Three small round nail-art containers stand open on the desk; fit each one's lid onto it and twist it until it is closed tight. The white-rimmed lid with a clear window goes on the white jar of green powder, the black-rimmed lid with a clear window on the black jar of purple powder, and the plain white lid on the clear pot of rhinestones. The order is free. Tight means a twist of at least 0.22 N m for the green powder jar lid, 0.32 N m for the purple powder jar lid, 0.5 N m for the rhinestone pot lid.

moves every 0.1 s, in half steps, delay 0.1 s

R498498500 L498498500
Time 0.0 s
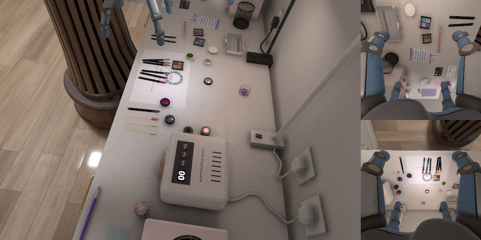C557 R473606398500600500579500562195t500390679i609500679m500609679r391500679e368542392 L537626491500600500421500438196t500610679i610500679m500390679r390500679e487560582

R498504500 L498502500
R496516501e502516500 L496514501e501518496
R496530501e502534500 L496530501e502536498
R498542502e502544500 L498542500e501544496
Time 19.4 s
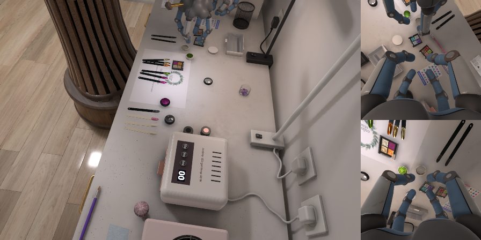C557 R518658454500600500543500590050t500465679i534500679m500535679r466500679e427581404 L544645486462588470408461500050t500535679i535500679m500466679r466500679e502615580

R498500498 L496498499
hold
R498498498
hold
hold
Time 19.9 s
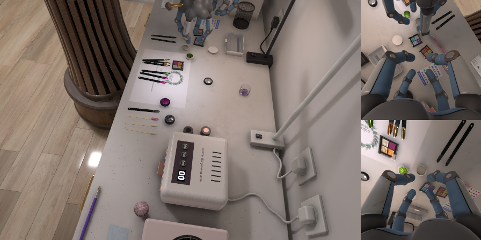C557 R518658454500600500543500590050t500465679i534500679m500535679r466500679e427582404 L544645486463588470408461500050t500535679i535500679m500466679r466500679e502615580

R481518496
R465538491
R467546491 L498498498
R480544494
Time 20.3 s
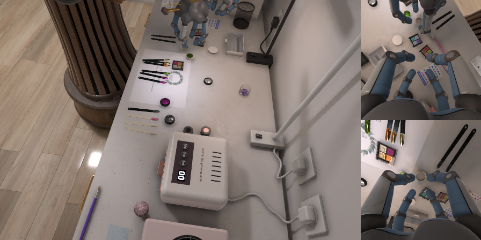C557 R514663452500600500543500590050t500465679i534500679m500535679r466500679e423584403 L544645486462588470408461500050t500535679i535500679m500466679r466500679e502615580

R491536498
R496524499
R498510498e502498500
hold
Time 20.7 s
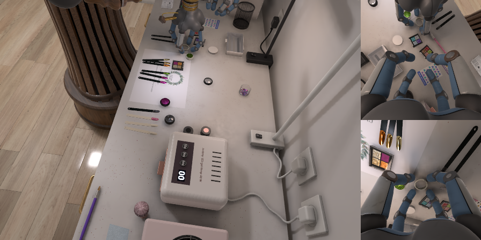C557 R512671452500600500543500590050t500466679i534500679m500535679r466500679e421588404 L544646486462588470408461500050t500535679i535500679m500466679r466500679e502615579

hold
hold
Rt500501500i499500500m500499500r501500500
Rt500507500i493500500m500494500r507500500
Rt500511500i489500500m500488500r511500500
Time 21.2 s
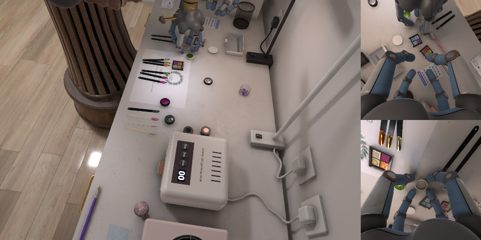C557 R512671452500600500543500590048t500466679i534500679m500534679r466500679e421587403 L544645486463588470408461500050t500535679i535500679m500466679r466500679e502615579

Rt500503499i495500498m500495498r505500498
Rt500506497i490500496m500490496r510500496
Rt500507497i490500496m500490496r510500496
hold
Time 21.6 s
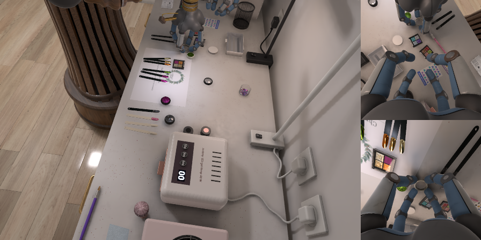C557 R512671452500600500543500590033t500474678i526500678m500527678r474500678e421587403 L544646486463588470408461500050t500535679i535500679m500466679r466500679e502615579

hold
hold
hold
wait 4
R498486500
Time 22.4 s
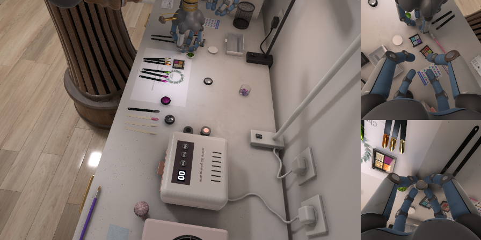C557 R512671452500600500543500590032t500475679i526500679m500527679r474500679e421587403 L544645486463588470408461500050t500535679i535500679m500466679r466500679e502615579

R496470499502502498500
R487448488503502495500
R478432476505502495500
R469430462512504487500
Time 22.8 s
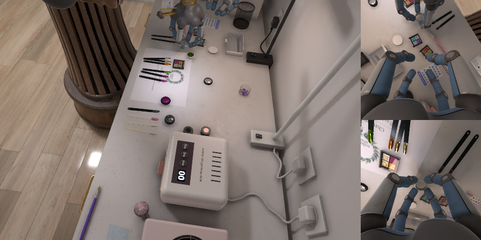C557 R511662450502600501544498590032t500475679i526500679m500527679r474500679e419587401 L544646486462588470408460500050t500535679i535500679m500466679r466500679e502615579

R461438453518508480500e402514445
R456448450523510475500e383524452 L491496496498500502500e506496501
R461460453527510472500 L478494482493502508500e511492506
R466470456529510471500 L469494470488502511500e515488511
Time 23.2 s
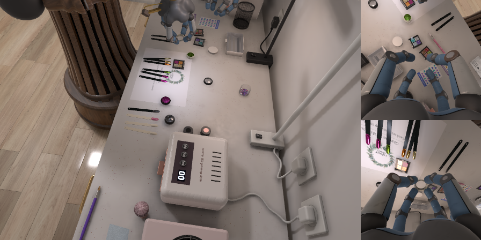C557 R504649440519597514547478585032t500475679i526500679m500527679r474500679e399589389 L543645485461587469409459500050t500535679i535500679m500466679r466500679e502615580

R466474458531512471500 L461492463485504516500e517486513
R469478460531512471500 L453490455481504518500e519484512
R469480462533510470500 L447488446478504521500e513492501
R471482461534510470500e393538535 L446488438476504524500e495512478
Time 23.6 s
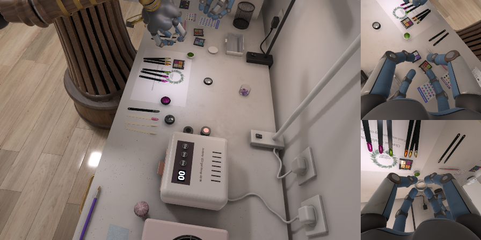C557 R498644432542585533546449573032t500475679i526500679m500527679r474500679e370600390 L534643475450577460414449508050t500535679i535500679m500466679r466500679e505612583

R471484459538510467500e401536544 L445488434475504526500e479528460
R471486459540510467500 L444488428473504526500e471534451
R471486459544510466500 L440488421469504529500e468534446
R471486461547508463500 L437488415467504530500
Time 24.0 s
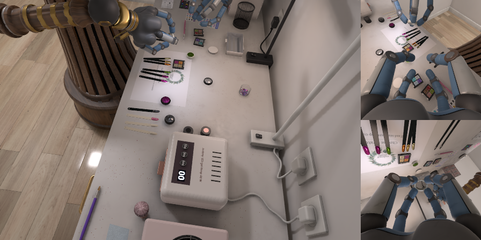C557 R493639424563559550534421550032t500475679i526500679m500527679r474500679e348610401 L521640460435557449426436522050t500535679i535500679m500466679r466500679e502617576

R473488461549506463500 L440488413467502530500
R476490462551506462500 L442488410469502529500
R478492464551504462500 L442490410469500527500
R482494473542500468500 L442490412471500525500
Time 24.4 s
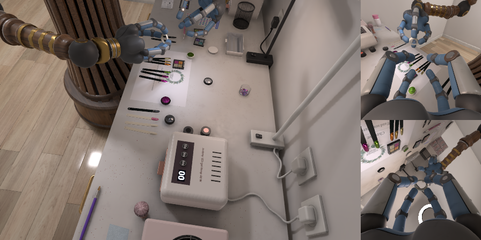C557 R488635415578517560510402514032t500475679i526500679m500527679r474500679e341621421 L508637439424528441443429540050t500535679i535500679m500466679r466500679e495623562

R489496488523498483500 L445490414474500522500
L449492423478498519500
L457494442485498514500
L465496461491498508500
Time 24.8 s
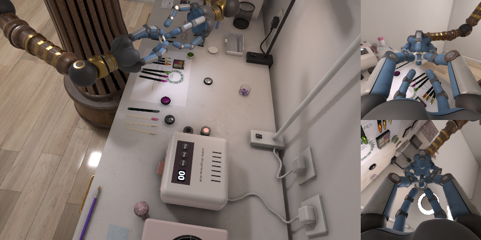C557 R486634412579499562499400500032t500475679i526500679m500527679r474500679e346625428 L496634421421504439455429554050t500535679i535500679m500466679r466500679e490627549

L475498477
L485498487498498500500
L493498495
hold
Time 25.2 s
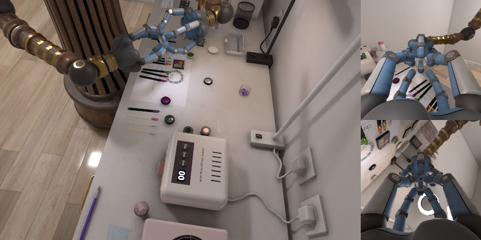C557 R486634412578499562499400500032t500475679i526500679m500527679r474500679e346625428 L492634416421500438456429556050t500535679i535500679m500466679r466500679e488627545

R498498502 L498498502
hold
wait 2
R499500504 L500498502
hold
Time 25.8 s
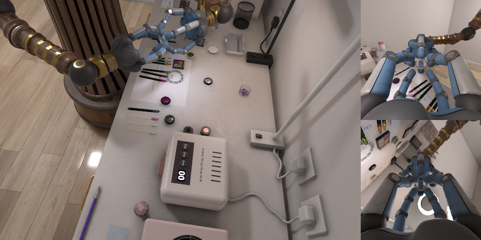C557 R486634412578499562499400500032t500475679i526500679m500527679r474500679e346625428 L492634416422500438456429555050t500535679i535500679m500466679r466500679e487628545

hold
hold
L497500505t500495500i495500500m500504500r505500500
Lt500490500i490500500m500510500r510500500
Lt500488500i488500500m500512500r512500500
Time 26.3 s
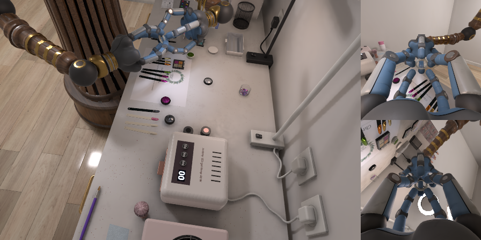C557 R486634412578499562499400500032t500475679i526500679m500527679r474500679e346625428 L492634416422500438456429555048t500534679i534500679m500466679r466500679e487628545

Lt500488500i487500500m500512500r513500500
L498500502t500498499i496500498m500503498r504500498
R500498502 Lt500496497i494500496m500506496r507500495
hold
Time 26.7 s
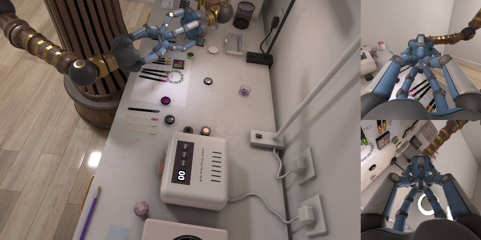C557 R486634412578499562499400500032t500475679i526500679m500526679r474500679e346625428 L492634416422500438456429555025t500522680i522500680m501477679r477500680e487628545

Lt500496498i494500497m500505498r506500497
Lt500499500i497500499m500502500r503500500
Lt500499500i496500498r504500499
Lt500499500i495500498m500503499
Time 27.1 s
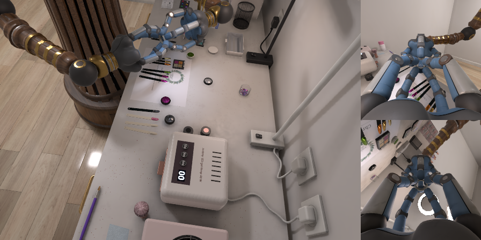C557 R487634412578499562499400500032t500475679i526500679m500526679r474500679e346625428 L492634416422500438456429555019t500519677i521500677m500480677r480500677e487628545

Lt500498499i494500497m499504498r505500497
Lt500498499i493500497m499505497r506500497
Lt500497499i492500497m500506497r507500497
hold
Li492500496
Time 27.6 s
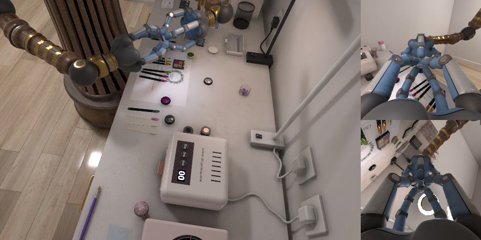C557 R486634412578499562499400500032t500475679i526500679m500526679r474500679e346625428 L492634416422500438456429555018t500518677i521500678m500481677r480500677e487628545

hold
Lr507500496
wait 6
L498498502
L499498504
Lt500499499i493500497m500505498r506500497
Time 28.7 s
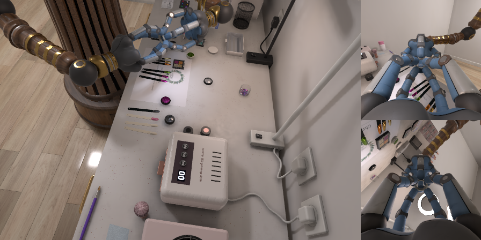C557 R487634412578499562499400500032t500475679i526500679m500526679r474500679e346625428 L492634417422500438456429555018t500518677i521500678m500481677r480500677e487628545

L498498502i495500498m500503499r504500498
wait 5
Li494500497m500504498r505500498
Lr506500497
Lm500505497
hold
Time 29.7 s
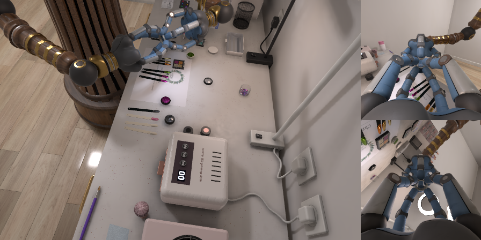C557 R487634412578499562499400500032t500475679i526500679m500527679r474500679e346625428 L492634417422500438456429555018t500518677i521500678m500481677r480500677e487628545

hold
Rt500503499i495500498m500495498r504500498
Rt500501500i499500500m500499500r501500500
Rt500499500i501500500m500501500r499500500
Rt500498500i502500500m500502500r498500500
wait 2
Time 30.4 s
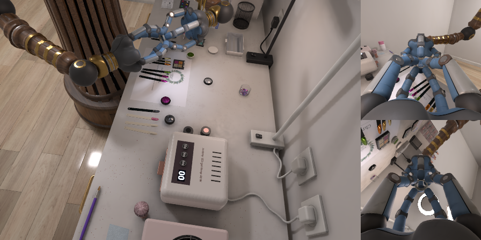C557 R487634412578499562499400500036t500473679i528500679m500528679r473500679e346625428 L492634417422500438456429555018t500518677i521500678m500481677r480500677e487628545

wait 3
Lt500498499
hold
hold
R489498496t500495500i505500500m500505500r495500500
R479498488
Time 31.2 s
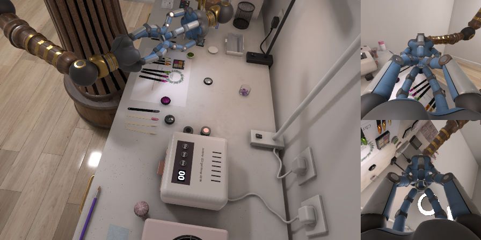C557 R486634412578499562499400500038t500472679i529500679m500529679r472500679e346625428 L492634417422500438456429555018t500518677i521501678m500481677r480501677e487628545

R466498475t500495500r495500500e483492487
R455496461e477488480 L501498504502500498500
R442494441e476486473 L511502512510500490500
R438490430e476480464 L522504526520498479500
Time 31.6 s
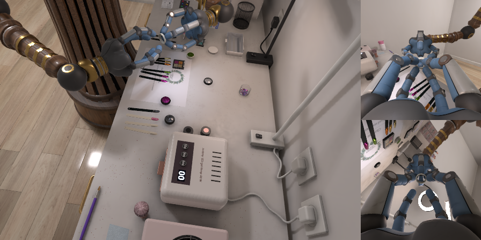C557 R478634405579499562499400500048t500466679i534500679m500534679r467500679e343623427 L493634417422502438455429554018t500518677i521501678m500481677r480501677e487628546

R450486431e482476457 L535506538533496470500i493499496
R467482442e491478457 L542510544541496463500e554476544
R485488468 L547514547542494458500t500497499i492499496m500506497r508499496e567470545
R496496493 L547514547542494458500t500496498i490500495m500507496r509499495
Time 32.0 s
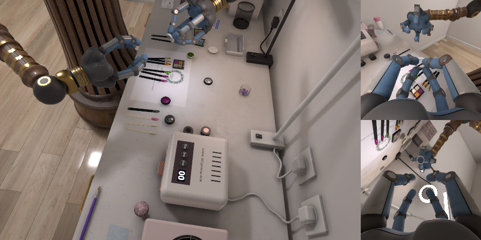C557 R469631391579499562499400500048t500466679i534500679m500534679r466500679e338619419 L501638425428537441436431534017t500518677i520500677m500482676r481501677e493625553

L547518547540492459500t500497499i493500497m500506498r507500497
R498498502 L545522548540490459500t500497499m500504499
L537520537532492467500t500502503i505500505m500495505r495500505
L516510519517498482500t500505503i506500504m500493504r493500504
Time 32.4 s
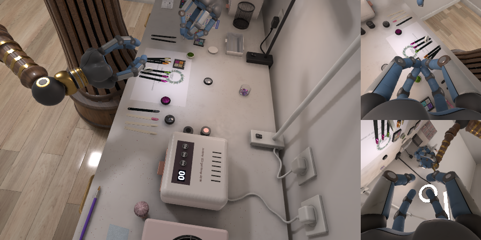C557 R469631390578499562499400500048t500466679i534500679m500534679r466500679e338619418 L512644436449572453416447510007t500514675i512500674m500487674r488500674e506618561

Lt500505503i507500504m500493504r493500504
L498498500500500500500t500501501i501500501m500499501r498500501
L498498502500500500500t500496499i495500498m500505498r505500498
Lt500499500i501500500m500499500r499500500
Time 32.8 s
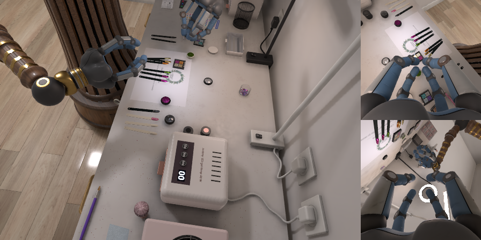C557 R469631390578499562499400500048t500466679i534500679m500534679r466500679e338619418 L514645437453576456413450507018t500518679i518500678m500481678r482500678e509616562

Lt500497499i497500499m500504499r503500499
Lt500501501i502500502m500499502r498500502
Lt500498499i497500499m500503499r502500499
Lt500501501i501500501m500499501r499500501
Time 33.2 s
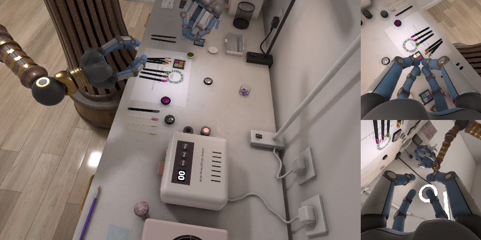C557 R469631390578499562499400500048t500466679i534500679m500534679r466500679e338619418 L514645437453577457413451508013t500516678i516500678m500484678r484500678e509616562

hold
Li502500501
Lt500501500
hold
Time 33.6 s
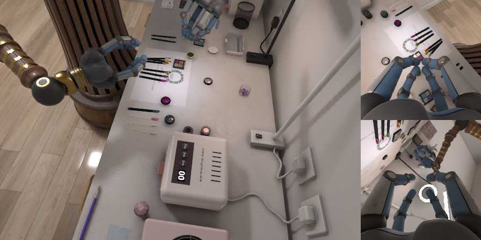C557 R469631390578499562499400500048t500466679i534500679m500534679r466500679e338619418 L514645437453577457413451508014t500517679i517500679m500483679r483500679e509616562

hold
hold
hold
hold
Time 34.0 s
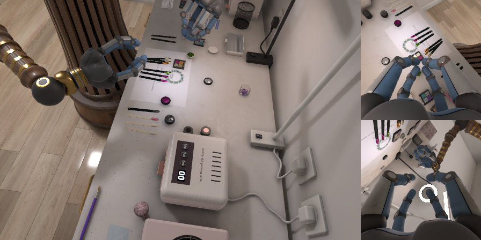C557 R469631390578499562499400500048t500466679i534500679m500534679r466500679e338619418 L514645437453577457413451508015t500517679i517500679m500483679r483500679e509616562

hold
hold
hold
hold
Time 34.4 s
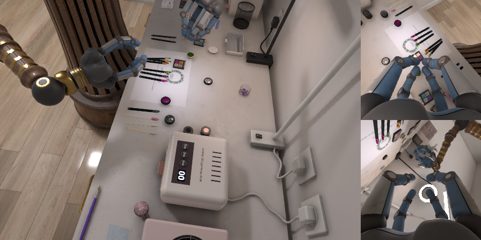C557 R469631390578499562499400500048t500466679i534500679m500534679r466500679e338619418 L514645437453577457413451508015t500517679i517500679m500483679r483500679e509616562

R459498492489500515500t500498500i502500500m500502500r498500500
R419500485477500527500t500492500i508500500m500508500r492500500e426476489
R395502480471500535500t500487500i513500500m500513500r487500500e406462483
R388508481470500539500t500484500i517500500m500517500r483500500e403452478
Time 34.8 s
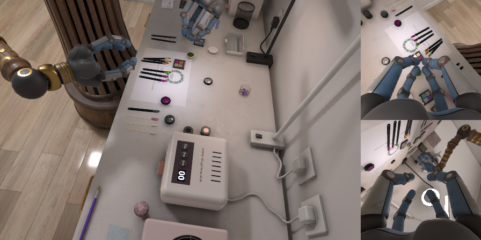C557 R458632388578517561513401511057t500461679i538500679m500538679r462500679e330617418 L514645437452576457413450508015t500517679i517500679m500483679r483500679e509616562

R386514482468500544500t500483500i518500500m500518500r482500500
R388520483467498544500t500483500i519500500m500519500r481500500 L500500500
R393528486467498544500t500487500
R394536490467498544500r492500500e425438483
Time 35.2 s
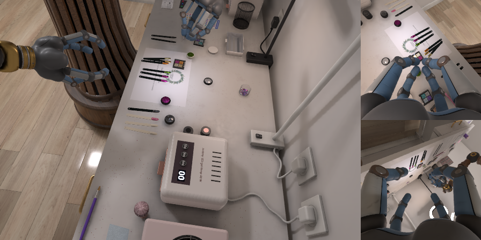C557 R433637383567554552542416533100t500440679i559500680m500560679r441500679e309606415 L513645437453577457413451508015t500517679i517500679m500483679r483500679e509616562

R398544491466498542500e432440486
R402552492468498542500
R409562497470498541500
R416570500470498539500
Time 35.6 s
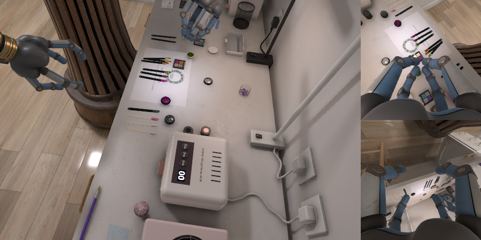C557 R410649381545582535565443551109t500435679i564500679m500564679r436500679e294594414 L513645437453577457413451508015t500517679i517500679m500483679r483500679e509616562

R427580502473500536500
R435588502475500534500
R446594504478500529500e490474482
R454600504479500527500e498474472
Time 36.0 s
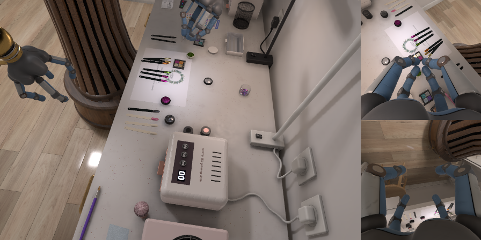C557 R394668380522596517576472559110t500435679i564500679m500564679r436500679e287589416 L513645437453577457413451508015t500517679i517500679m500483679r483500679e509616562

R462604504482500522500
R470608504486500519500
R479610507487500515500
R487608505488500513500
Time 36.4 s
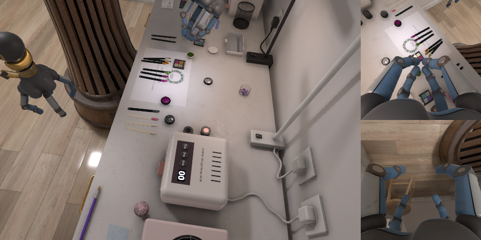C557 R386692380506600505578492562110t500435679i564500679m500564679r436500679e289588413 L513645437453577457413451508015t500517679i517500679m500483679r483500679e509616561

R491596504492500510500e535540509
R497578505495500505500e531536512
R499542504
R498510502
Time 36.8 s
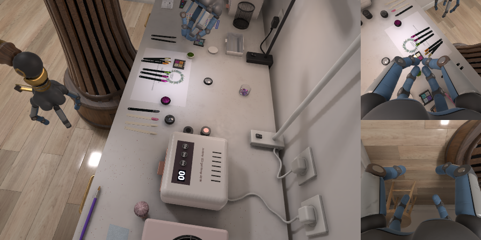C557 R384712380500600501579499562110t500435679i564500679m500564679r436500679e296596415 L514645437453577457413451508015t500517679i517500679m500483679r483500679e509616562

R500498502498500500500
hold
hold
hold
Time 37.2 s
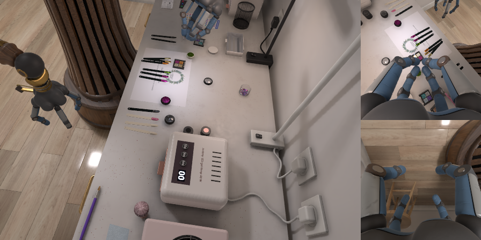C557 R384712380500600500579500562110t500435679i564500679m500564679r436500679e296597415 L514645437453577457413451508015t500517679i517500679m500483679r483500679e509616562

hold
hold
R500498500
hold
R500498500
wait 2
R517500494500468500500
R534500488500436500500
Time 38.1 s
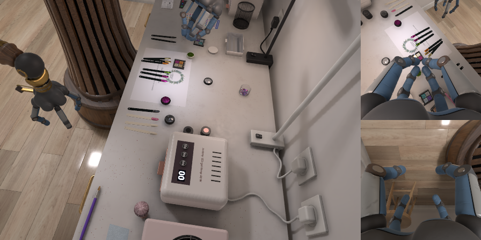C557 R384712380500600500577500564110t500435679i564500679m500564679r436500679e296597415 L513645437453577457413451508015t500517679i517500679m500483679r483500679e509616562

R542498485500426500500
R542496485500428500500e546468427
R540496485500428500500e549468432
R538498488500432500500
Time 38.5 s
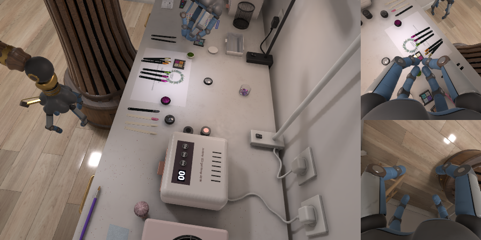C557 R394712377500600500531500595110t500435679i564500679m500564679r436500679e305590399 L514645437453577457413451508015t500517679i517500679m500483679r483500679e509616561

R523498493500458498500
hold
hold
hold
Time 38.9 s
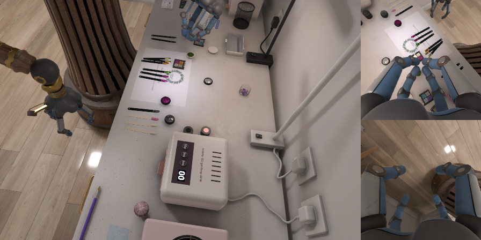C557 R398712375500600500505500600110t500435679i564500679m500564679r436500679e311585390 L514645437453577457413451508015t500517679i517500679m500483679r483500679e509616562

R500498502500500500500
hold
hold
Le523486509
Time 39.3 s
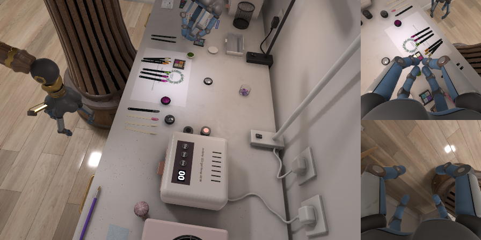C557 R398712375500600500505500600110t500435679i564500679m500564679r436500679e311585390 L514645437453577457413451507015t500517679i517500679m500483679r483500679e509616562

Le543470519
Le550462524
Le550460522
Le549458520
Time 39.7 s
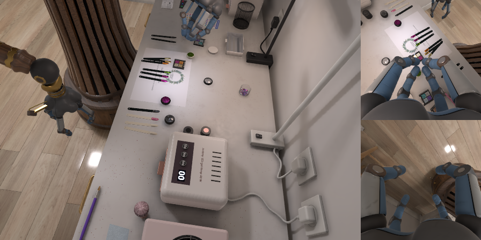C557 R398712375500600500505500600110t500435679i564500679m500564679r436500679e311585390 L514645437453577457413451507015t500517679i517500679m500483679r483500679e516611565

Le547456517
Le546456515
Le546454513
Le545452511
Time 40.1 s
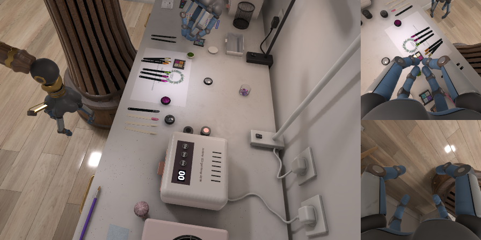C557 R398712375500600500505500600110t500435679i564500679m500564679r436500679e311585390 L513645437453577457413451507015t500517679i517500679m500483679r483500679e527601569

Le544450507
Le544450505
Le543450501
Le541448499
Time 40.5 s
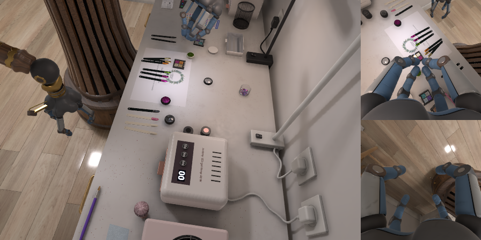C557 R398712375500600500505500600110t500435679i564500679m500564679r436500679e311585390 L514645437453577457413451507015t500517679i517500679m500483679r483500679e537590572

L498498502e538446498
Le538446494
Le537446492
Le534446488
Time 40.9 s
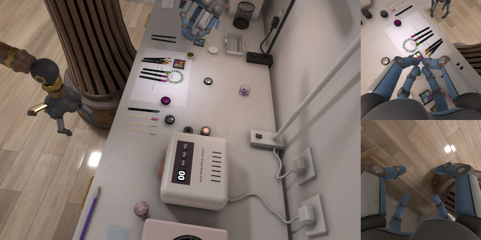C557 R398712375500600500505500600110t500435679i564500679m500564679r436500679e311585390 L513645437453577457413451507015t500517679i517500679m500483679r483500679e545578571

Le532446489
Le532446485
hold
hold
